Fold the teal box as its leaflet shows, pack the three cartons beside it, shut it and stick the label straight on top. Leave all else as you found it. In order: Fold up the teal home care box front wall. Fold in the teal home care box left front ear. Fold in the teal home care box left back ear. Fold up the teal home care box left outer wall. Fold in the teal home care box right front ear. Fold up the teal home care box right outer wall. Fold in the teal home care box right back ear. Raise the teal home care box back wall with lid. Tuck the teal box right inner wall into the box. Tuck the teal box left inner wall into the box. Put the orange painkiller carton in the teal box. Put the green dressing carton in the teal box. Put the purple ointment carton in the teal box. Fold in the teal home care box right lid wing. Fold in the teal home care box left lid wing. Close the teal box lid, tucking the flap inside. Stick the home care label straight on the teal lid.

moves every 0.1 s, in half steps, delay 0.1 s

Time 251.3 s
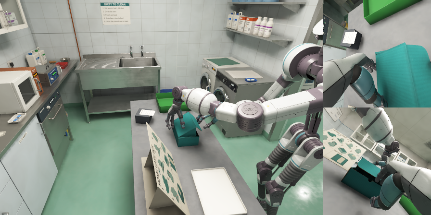C529 R582692524430571488430429488054t521522653i530595655m506597655e731689599 L530685510516585449558451435103t521505653i533383656m506379654e611619436

Re508500501 Li498497499
Rm500498500 Lt500501500i498497499
Li498497499
hold
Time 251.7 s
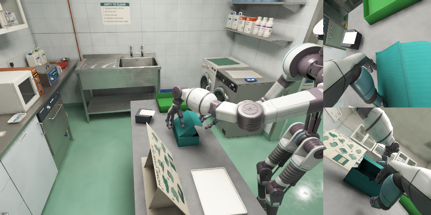C529 R582693524431571488430429488053t521522653i530595655m506595655e732689599 L530685510516585449558450435106t521506653i531380655m506379654e611619436

R502500500
R504500499
R506504499 Lt501500500
R506504497
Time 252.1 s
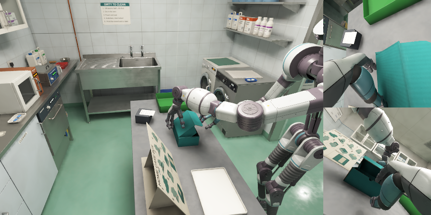C529 R583692524431571488430430488053t521522653i530595655m506594655e732689599 L530685510516585449558450435106t521506653i530379655m506379654e611619436

hold
hold
hold
R493504491500498502500m500501500 L498502498492512497500
R483506480t500499500i500501500 L495500497485526496500t501499500
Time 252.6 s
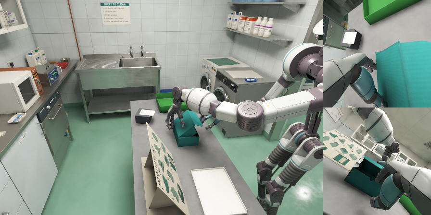C529 R584693523431571488430430488053t521522653i530595655m506594655e733689599 L530685510516585449558450435106t521505653i530379655m506379654e611619436

R478506477500496502500 L494498501485530496500
R477504479m500501500 L492498499487526496500
R475502481500498500500t500499500 L496498501493516497500t500501500
R471502484499498496500t500499500i500501500m500501500
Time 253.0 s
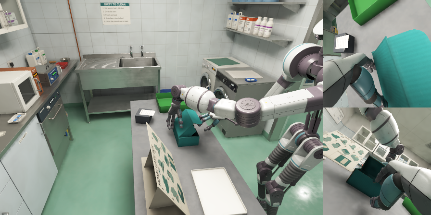C529 R579694519430570486432429486054t521521653i530595655m506595655e729691595 L529685509508578438543442431105t522504653i530379655m506379654e610616443

R470500486
R468500488501500494500t500498500i500502500m500501500
R469500492503500490500
R467498493502500488500m500501499e438482517
